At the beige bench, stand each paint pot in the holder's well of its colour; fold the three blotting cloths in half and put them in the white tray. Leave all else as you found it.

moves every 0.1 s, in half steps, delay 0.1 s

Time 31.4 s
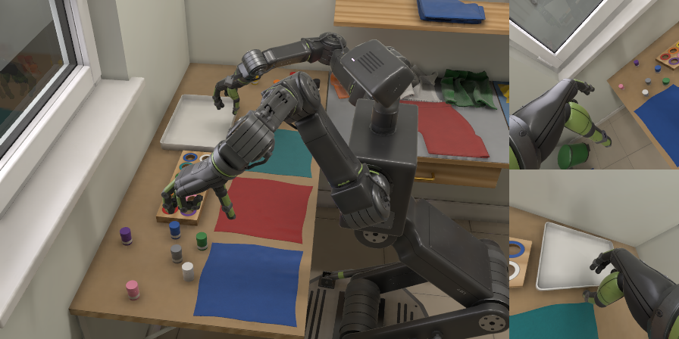C538 R477755663500600500422500563046t515517624i523577626m506577625r490541566l479539560e563714687 L475686461500600500598500478096t515512623i523394624m506394625r490460566l478461560e522658518

R530500594502516500500
R529500592500516500500
R527500592500518500500
R528500594500518500500
R529500592502516500500
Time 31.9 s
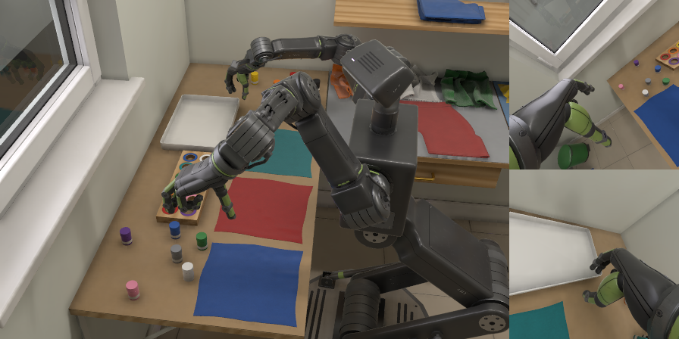C538 R486756691501600499434501575046t515517624i523577626m506577625r490541566l479539560e577718691 L475686461500600500598500478096t515512623i523394624m506394625r490460566l478461560e522658518

R529500592502516500500
R529500592500516502500
R527498592500516502500
R527500592502518500500
R524502587502516500500
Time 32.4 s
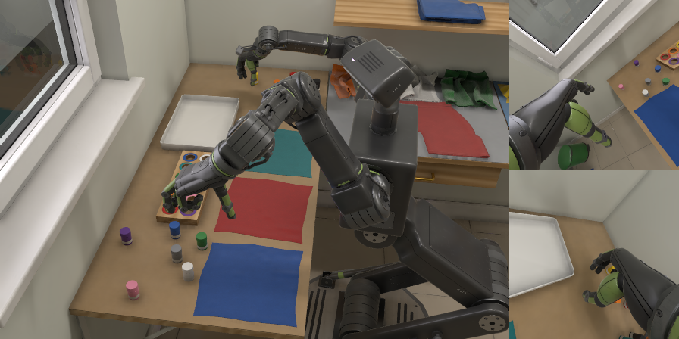C538 R493756714500600499445501583046t515517624i523577626m506577625r490541566l479539560e583720692 L475686461500600500598500478096t515512623i523394624m506394625r490460566l478461560e522658518

R521504581500514500500e504496499
R518506576500512500500
R513506571502512500500
R507510564502510500500
R505510562502508502500
